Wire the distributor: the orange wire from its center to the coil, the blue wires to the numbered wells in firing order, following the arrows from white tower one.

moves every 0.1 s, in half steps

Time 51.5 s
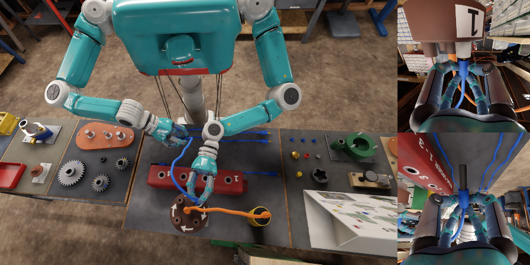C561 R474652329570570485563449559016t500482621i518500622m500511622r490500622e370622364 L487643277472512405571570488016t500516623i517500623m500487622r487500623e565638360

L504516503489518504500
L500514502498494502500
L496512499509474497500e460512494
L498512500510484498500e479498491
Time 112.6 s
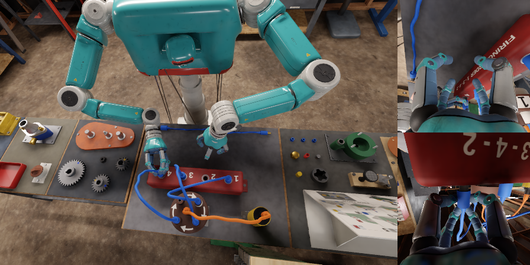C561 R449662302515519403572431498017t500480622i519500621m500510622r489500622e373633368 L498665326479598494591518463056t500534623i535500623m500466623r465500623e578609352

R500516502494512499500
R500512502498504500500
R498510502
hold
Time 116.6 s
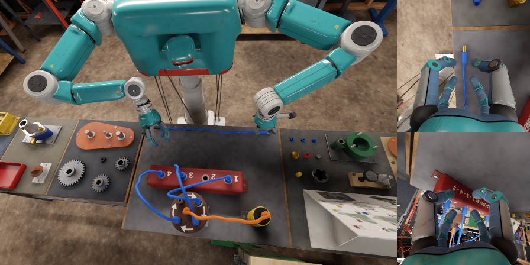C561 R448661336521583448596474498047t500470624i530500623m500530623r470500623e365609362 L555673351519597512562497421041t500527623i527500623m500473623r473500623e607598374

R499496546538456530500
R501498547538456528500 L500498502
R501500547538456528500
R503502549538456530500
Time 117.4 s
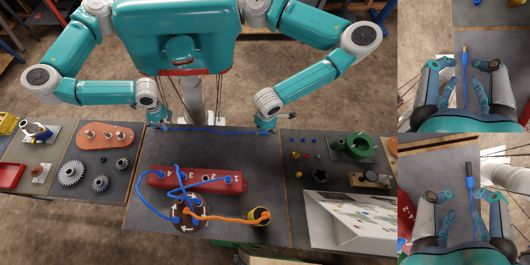C561 R448666358495600507585500553047t500470624i530500623m500530623r470500623e378596354 L555673351520597512562497421041t500527623i527500623m500473623r473500623e607598374

R502540527516480515500
R500530516509490507500
R499514506504496503500
R500504502
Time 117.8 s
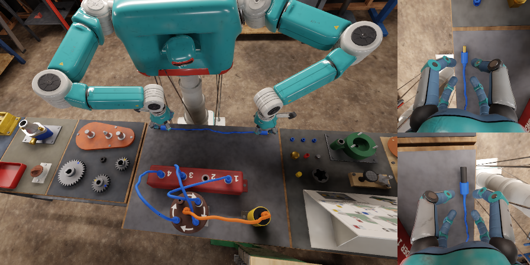C561 R447672360490599512581501559047t500470624i530500623m500530623r470500623e383601352 L555673351519597512562497421041t500527623i527500623m500473623r473500623e607598374

hold
hold
hold
R499512504500496500500 L501512504498500502500
R499528506500494500500 L501528506495500503500
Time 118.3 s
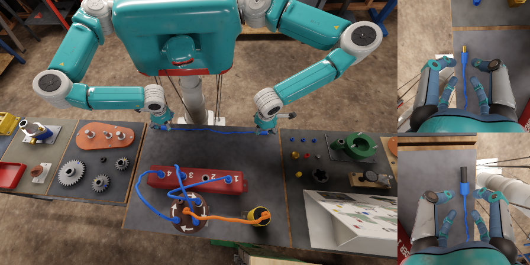C561 R447673360489599512580501560047t500470624i530500623m500530623r470500623e384602353 L555674351519598511562497421041t500527623i527500623m500473623r473500623e607599375

R500546510500494500500 L503546509495502503500
R498556510500496500500 L503558509495502503500
R499550508 L501552508
R501536506t500505500i496500500m500496500r505500500 L501536504t500495500i496500500m500504500r504500500
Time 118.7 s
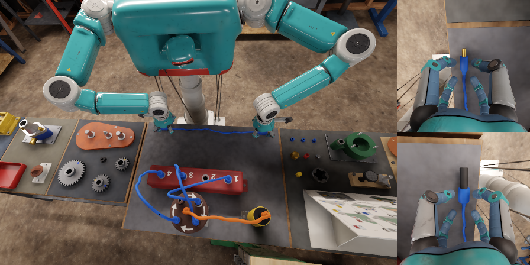C561 R447684362489599512578501562047t500470624i530500623m500530623r470500623e385609353 L556685352517598509561496421041t500527623i527500623m500473623r473500623e607605376

R501520504t500506500i495500500m500495500r506500500 L499520504t500494500i495500500m500505500r505500500
R500508502t500506500i495500500 L500508502t500494500i495500500m500505500r505500500
Rt500506500i495500500m500495500r506500500 L500502500t500494500i495500500m500505500r505500500
R500500502t500506500i495500500m500495500r506500500 Lt500494500i495500500m500505500r505500500
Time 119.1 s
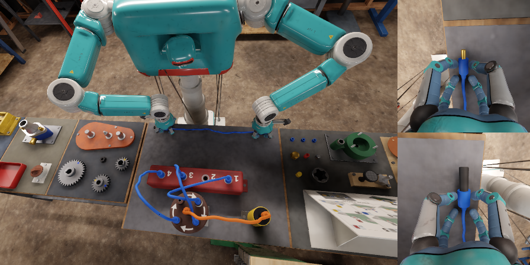C561 R447688362489599512578501562036t500477624i525500623m500525623r475500624e385611354 L556689352517598508561496421029t500520623i522500623m500478623r478500623e607607376

Rt500506500i495500500m500495500r506500500 L502500502t500494500i495500500m500505500r505500500
R500500502500498500500t500501499i500500499m500495500r506500499 Lt500498500i499500500m500505500r505500500
Ri500500499m500495500r506500499 L502502502t500500499m500506500r505500500
R502502502m500495500r506500500 Lm500506500r505500500
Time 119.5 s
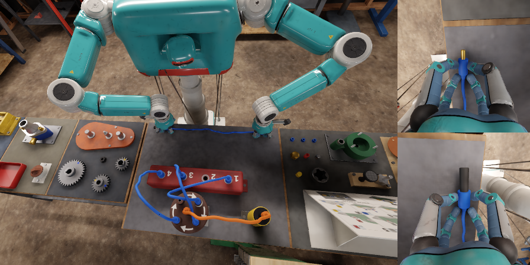C561 R447688362489599512578501563028t500479623i524500623m500520623r482500623e385611354 L556689352517598508561496421021t500517624i521500624m500483624r483500623e607607376

Rm500495500 Lm500504500r505500500
Rm500495500r505500500 Lm500500499r505500500
Ri500500501m500495500r505500500 Li497500499m500504498r502500499
Rm500495500r505500500 Lt500494498i491500496m500510495r507500496
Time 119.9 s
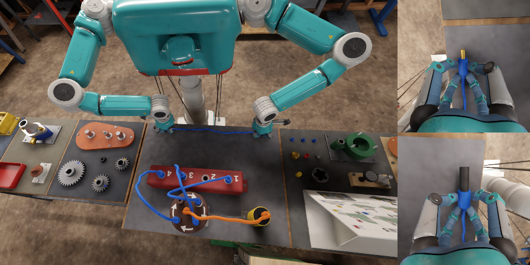C561 R448688362489599511578501563023t500478623i525500623m500515624r487500624e386611354 L556689352517598508561496421020t500518623i521500623m500485624r486500623e607607376

R500498502t500502499i497500499m500496498r504500498 L501500504t500490495i485500493m500516492r513500492
R500494502t500507498i489500496m500490495r510500495 L497492504t500489494i483500492m500518490r516500491e499492496
R502488500500502498500t500511496i483500493m500484491r516500491 L490476500500498502500t500492496i486500494m500515492r513500493
R509472493497502493500t500512495i483500493m500483490r517500490 L469448489496490510500t500494497i490500496m500512494r510500495
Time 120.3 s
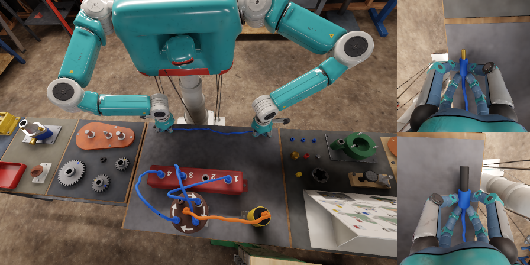C561 R448687362490599511578500562019t500481622i521500622m500513623r489500623e385610354 L554686352515598508562497422015t500515622i516500622m500487623r488500622e606605375

R515458484496502489500 L448424480493484519500
R518450476495504483500m500483491 L434416472490478527500
R519452471493506479500 L424422466487472532500
R517456468491508476500 L421428461486468536500
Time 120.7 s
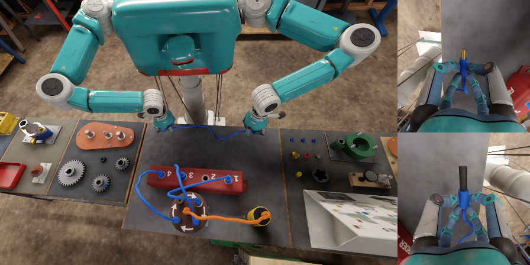C561 R452677356504600507580493560017t500482622i518500621m500512622r490500622e381606354 L539669345494600501576505435015t500515622i517500622m500487623r488500622e606600374

R517458468492508476500 L423432462486466538500
R517460468492506474500 L423436462484466538500
R517464466492506474500 L423440460484466538500
R515466466492508474500 L424444454484464538500
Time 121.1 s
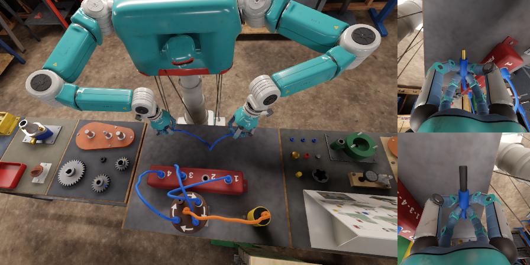C561 R456669349523597500580481557016t500483622i518500621m500512622r490500622e374604356 L521656336468593484586522455014t500515622i517500622m500487623r488500622e605599372

R515466466492508472500 L425448450484464538500
R515466466490506472500 L424452444482466536500
R515468466490506472500e476498512 L423454435483468534500
R515470466492508472500e476500512 L424458430483468532500
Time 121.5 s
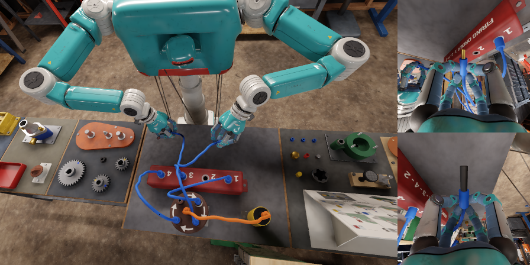C561 R460662341542591492578469554016t500483622i518500621m500512622r490500622e368604359 L504646322452579463587540473014t500515622i516500622m500487623r488500622e599604366

R513470466492508474500e480508513 L425462424483468530500
R513470466490508474500 L426466416482470526500t500493497i490500495m500513493r512500494
R513470466490506472500 L427470412483472522500t500494498m500513494r511500495
R515472468492506474500 L431478408483474520500t500493497i489500495m500514493r512500494
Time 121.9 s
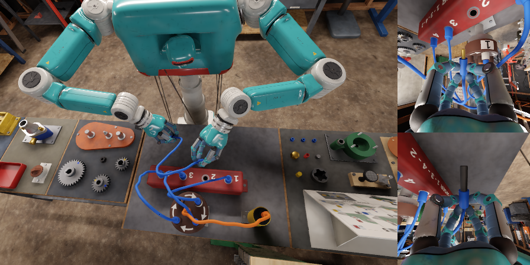C561 R463656333558580484573457553016t500483622i518500621m500512622r490500622e364606362 L488639302449564443583554486014t500515622i516500622m500488623r488500622e585613357

R515472468491506476500 L437482409485476516500t500492496i487500494m500516492r514500493
R512478474493506479500 L451486424488480512500t500491496i487500494m500517491r515500492
R507482481495504483500 L464490442491486509500
R505488491497502491500 L479494466493492505500
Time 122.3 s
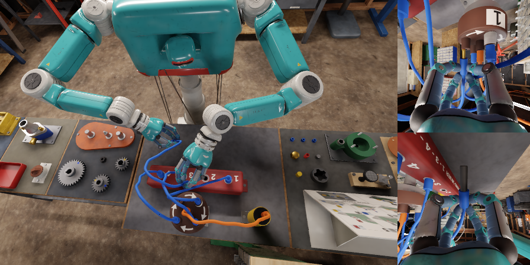C561 R466651327568570478569449552016t500483622i518500621m500512622r490500622e362609364 L478637286452555432579560492013t500515622i515500621m500488623r488500622e570618351

R505492497499502496500 L492494485496496501500t500494497i492500496m500512494r510500495
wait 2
Lr511500495
hold
L500498502
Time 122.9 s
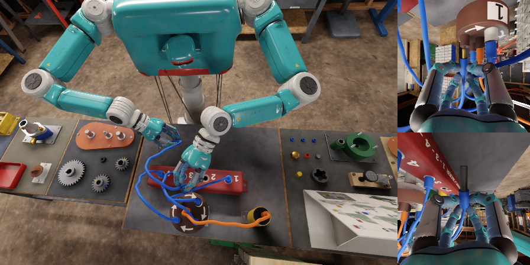C561 R466651327569569478568449552016t500483622i518500621m500512622r490500622e362609364 L477636285452554431579560492014t500515622i515500622m500488623r488500623e569619350

hold
hold
L497500495493498505500
L494500489484496510500
L489504482475494516500
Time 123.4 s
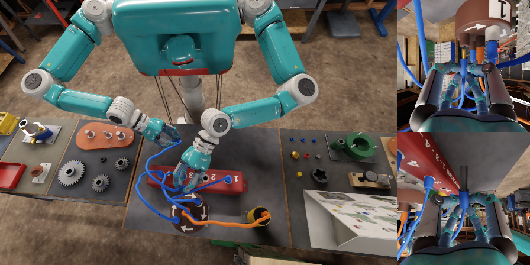C561 R466651327569569478569449552016t500483622i518500621m500512622r490500622e362609364 L477637284451548427577563490014t500515622i515500622m500488623r488500623e568622351

L486506476471494520500
L485508479476496514500
L490508484484496510500
L495506493
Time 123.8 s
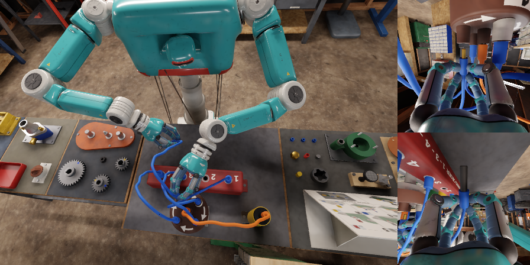C561 R466651327569569478569449552016t500483622i518500621m500512622r490500622e362609364 L474638279450529419570569481015t500515622i515500622m500488623r488500623e564632355

L498502500498500502500
hold
L500500502
hold
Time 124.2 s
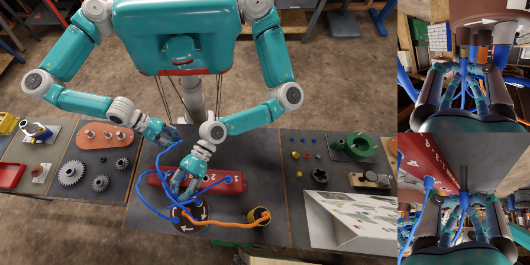C561 R466651327569569478569449552016t500483622i518500621m500512622r490500622e362609364 L474639278449528419570569480016t500516623i516500622m500487623r487500623e563633356

L500500502
hold
hold
hold
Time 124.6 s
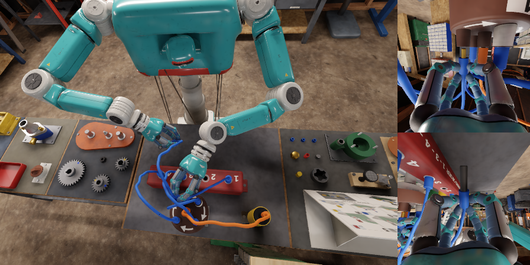C561 R466651327569569478568449552016t500483622i518500621m500512622r490500622e362609364 L474639278449528419570569480016t500516623i516500622m500487623r487500623e563633356

L499498504496504499500
L497502504494506499500
L499508504496504499500
L500512502
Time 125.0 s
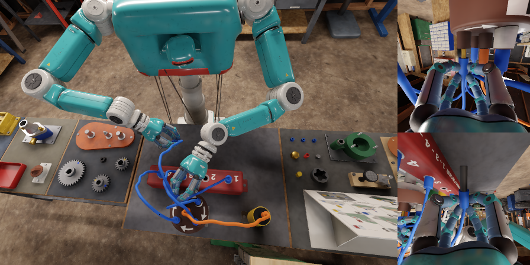C561 R466651327569569478569449552016t500483622i518500621m500512622r490500622e362609364 L473640279447526419569568476016t500516623i516500622m500487623r487500623e564634357

L498512502500492498500e489512504
L497516504502484498500t500491496i489500495m500515492r513500493e479520507
L499516504502486500500t500490495i487500494m500517491r515500492e483520507
Lt500488495i486500493m500519490r517500491e493512505
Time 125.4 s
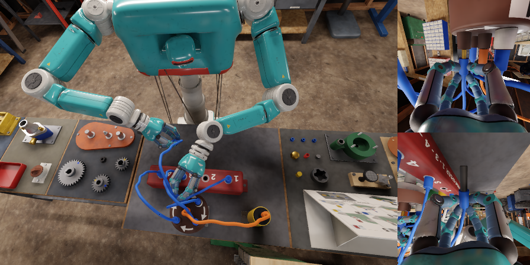C561 R466651327569569477569449552016t500483622i518500621m500512622r490500622e362610364 L473640279453524415571568480016t500516623i516500622m500487623r487500623e561637358

hold
L500516500
L500514500t500488494i485500493
L500506500504504499500
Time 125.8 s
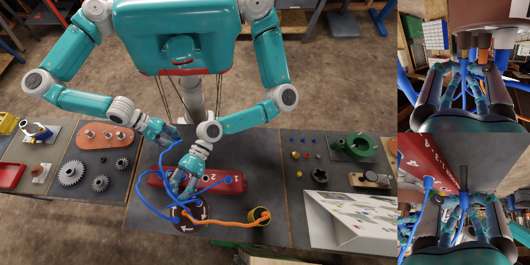C561 R466651327569569477569449552016t500483622i518500621m500512622r490500622e362610364 L473640279453524415571568480016t500516623i516500622m500487624r487500623e561637358

L502498500504506499500
L500492500502506498500
L500490500500506498500
Lt500492496i489500495m500514493r512500494
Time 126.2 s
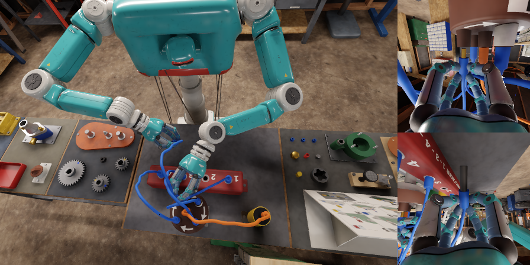C561 R466651327569569478568449552016t500483622i518500621m500512622r490500622e362610364 L473640279449526418570567478016t500516623i517500623m500487624r487500623e563634356

L500494502
hold
Lt500491496
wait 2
L500498502502502502500
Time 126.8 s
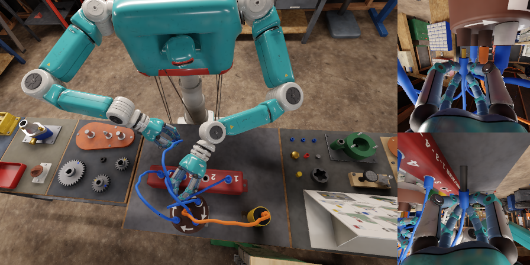C561 R466651327569569478569449552016t500483622i518500621m500512622r490500622e362610364 L473639279449526418570568478016t500517623i517500623m500487624r487500623e564634356

L500500500503506505500
L502506500
L500510500
L498512502500492500500
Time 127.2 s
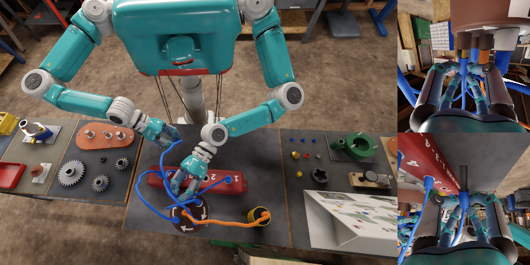C561 R466651327569569478569449552016t500483622i518500621m500512622r490500622e362610364 L473641278447526419569569477016t500517623i517500623m500487624r487500623e564634356

L497512504500484500500
L499508504500486500500t500489495i487500494m500517491r515500492
Li485500493m500518490r516500491
Lt500488494i485500492m500519489r517500490
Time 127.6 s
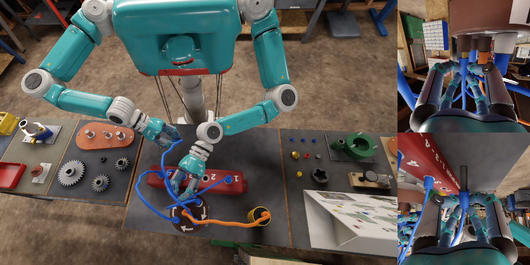C561 R466651327569569478569449552016t500483622i518500621m500512622r490500622e362610364 L473641279453525415570569482016t500516623i516500623m500487624r487500623e561637358

hold
L500506502502502498500t500485493i481500490m500522487r520500488
L500510500505510497500t500479487i473500482m500530478r529500479
L499516496507516495500t500478486i471500480m500532476r530500478
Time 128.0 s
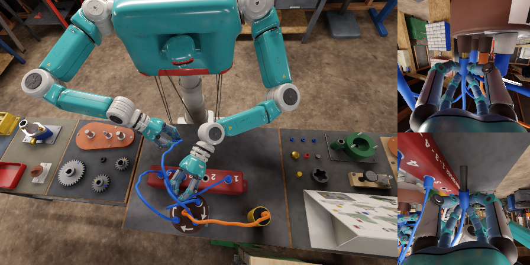C561 R466651327569569477569449552016t500483622i518500621m500512622r490500622e362610364 L473642278449527418570569479015t500516623i516500623m500488623r488500623e562636357

L496524497509500495500
L496524499507482497500
L498524502502490500500
L500524500495510505500
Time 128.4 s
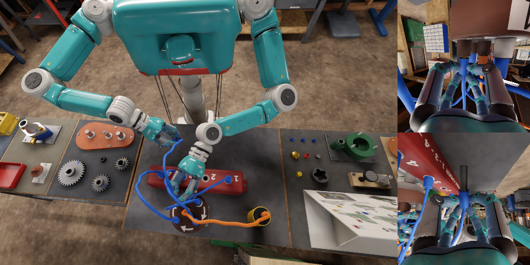C561 R466651327569569477569449552016t500483622i518500621m500512622r490500622e362610364 L473643278452527416570569482015t500516623i516500623m500487623r488500623e560637357

L502524498491520509500
L502522500491518507500
L496518499498494502500
L494514499507474497500
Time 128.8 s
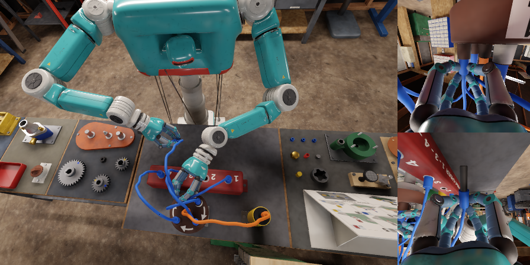C561 R466651327569569477569449552016t500483622i518500621m500512622r490500622e362610364 L473644278449521417567570476015t500516623i516500623m500488623r488500623e563640360

L494512499509484495500
L496512497509506497500
L498512498506510499500
L498514498502504498500
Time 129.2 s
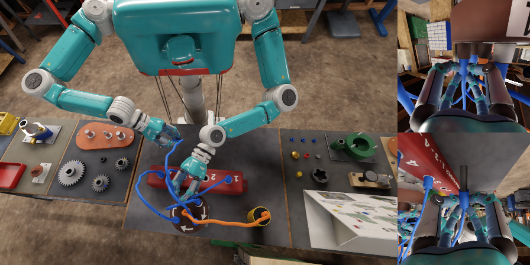C561 R466651327569569477569449552016t500483622i518500621m500512622r490500622e362610364 L473644278449525418569570479015t500516622i516500623m500488623r488500623e562638359

hold
hold
L498504500
L500494502
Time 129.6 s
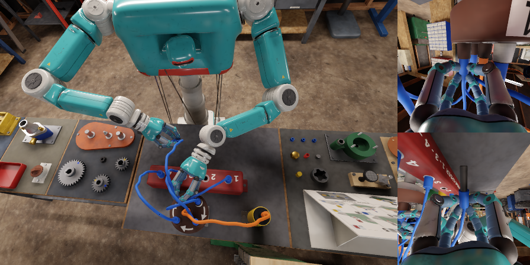C561 R466651327569569477569449552016t500483622i518500621m500512622r490500622e362610364 L473644278449526418569569479015t500516622i516500623m500488623r488500623e562638359

hold
L500494502t500481489i474500483m500529480r527500481
Lt500483491i477500486m500525483r524500484
Lt500484492i479500487m500524485r522500486
Lt500483491i477500486m500525484r523500485
Lt500488494i483500491m500518489r517500490
L500496502t500497498i495500497m500504496r503500497
Lt500504500i503500500m500493499r493500500
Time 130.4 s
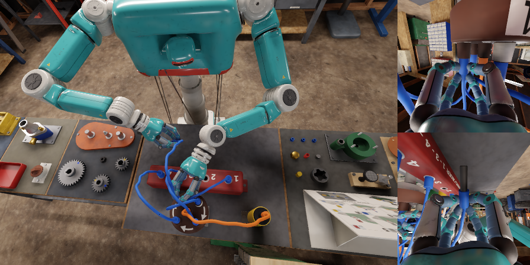C561 R466651327569569478569449552016t500483622i518500621m500512622r490500622e362610364 L473644278449526418569569479017t500517623i517500623m500487623r487500623e562638358

L499496504t500505500i505500500m500492499r491500500
L506494513m500492501r491500501
L516496527502500498500t500502501m500495501r493500501
L534488552511500494500t500501500m500498500
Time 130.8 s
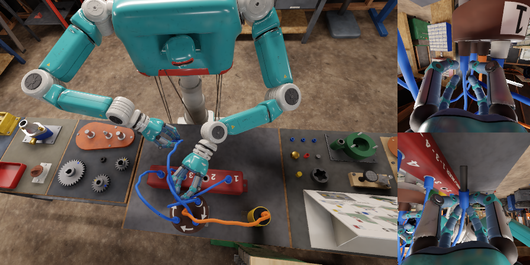C561 R466651327569569478568449552016t500483622i518500621m500512622r490500622e362610364 L475643282449528418570569480029t500522623i521500623m500479623r478500623e564638359

R502498502 L549480576520502487500t500499500r497500500
R506498501498504500500 L555478591527510480500t500499500i499500500r499500500
R514498498498510500500 L554482597532518477500t500504500i505500500m500495500r497500500
R534500491495526495500 L554486597535524473500t500513500i513500500m500487500r489500500e577412500
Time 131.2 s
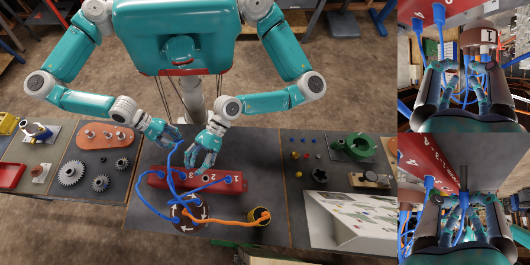C561 R468651326568568473571449548016t500483622i518500621m500512622r490500622e363611364 L487641302449551431578561487033t500523623i523500623m500477623r475500623e580628360

R553504484491544491500 L556492596535526473500t500513500e572408505
R566504476490554488500 L561498588537526471500m500491500e563414512
R570504468488558488500 L567508577537526467500
R569504462486560488500 L572520556538522465500i502500500
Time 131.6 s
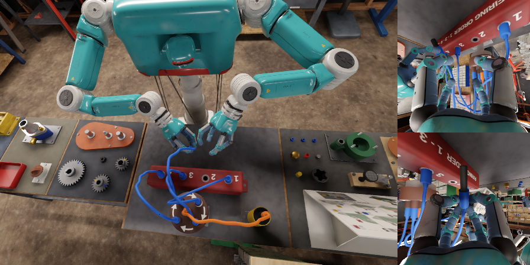C561 R482653319556560443581445522016t500483622i518500621m500512622r490500622e378627362 L501643320453578458588545486055t500534623i534500623m500466623r466500623e594610362

R563506459488556488500 L577536536538518463500
R552504464490546488500 L578552516538512461500
R539504472493536493500 L575564501534508463500
R523502483494522497500 L559572497525506471500
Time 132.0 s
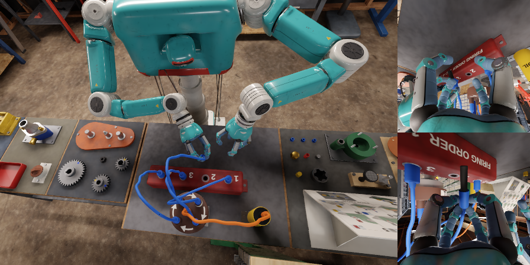C561 R492654311539552424580440499015t500483622i518500621m500512622r490500622e399638364 L518655324475595484596523487055t500535623i534500623m500466623r465500623e597603364

R511500494 L541570498515504480500
R502498498498502500500 L520552501508502489500
L506530503
hold
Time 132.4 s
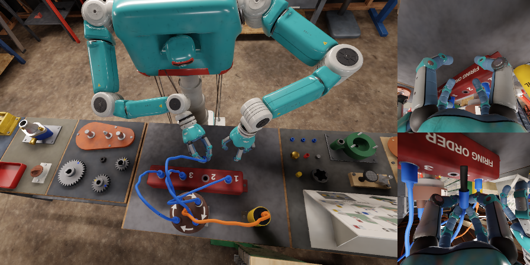C561 R492655311537551423580439498015t500483622i518500621m500512622r490500622e402639364 L522666324481598490598518487055t500535623i534500623m500466623r465500623e596607363

L500500500
hold
hold
L500498502
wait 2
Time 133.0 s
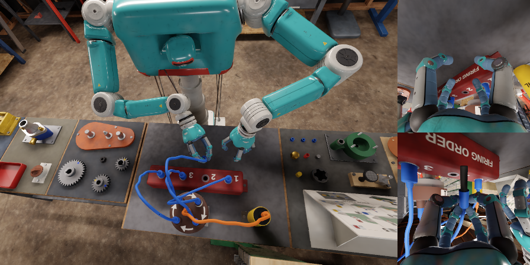C561 R492655311537551423580439498015t500483622i518500621m500512622r490500622e402639364 L522666324481598489598518487055t500535623i534500623m500466623r465500623e596608363

R499496494493500495500
R499496482483500491500
R497496467472500486500
R497496457467500481500
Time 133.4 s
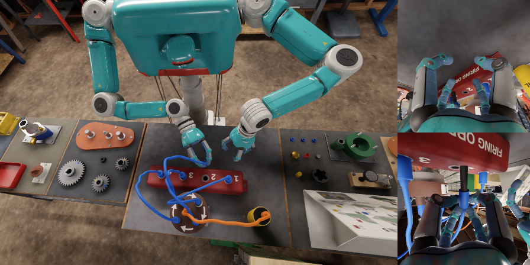C561 R492654305541536416574433508015t500483622i518500621m500512622r490500622e401641366 L522666324481598489598518487055t500535623i534500623m500466623r465500623e596608363

R495500457468500483500
R496502463476498488500
R497502477487498494500
R499502492
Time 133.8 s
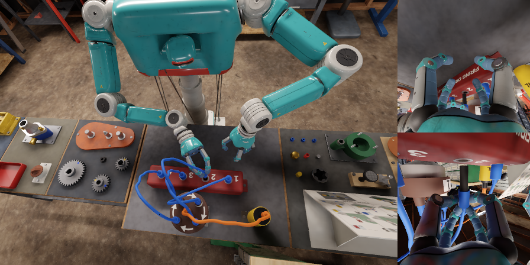C561 R491655298544520412569430518016t500483622i519500622m500512622r490500622e400645370 L522666324481598489598518487055t500535623i534500623m500466623r465500623e596608363

hold
R502500502
hold
R500500500
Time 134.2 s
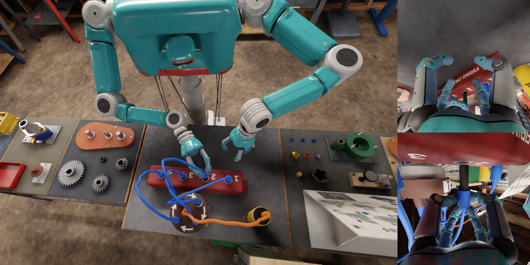C561 R491655298544520412569430518017t500481622i520500622m500512622r490500622e400646370 L522666324481598489598518487055t500535623i534500623m500466623r465500623e596608363

hold
R500498502
hold
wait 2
R500498502498504500500
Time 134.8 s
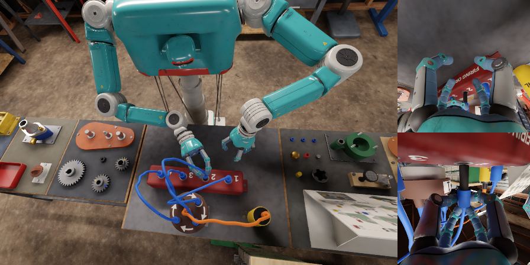C561 R491655298544520412569430518018t500481623i521500622m500512622r490500622e400646370 L522666324481598489598518487055t500535623i534500623m500466623r465500623e596608363

R500500502496508499500
R502504502
R502510502
R500512502500492502500e486494496
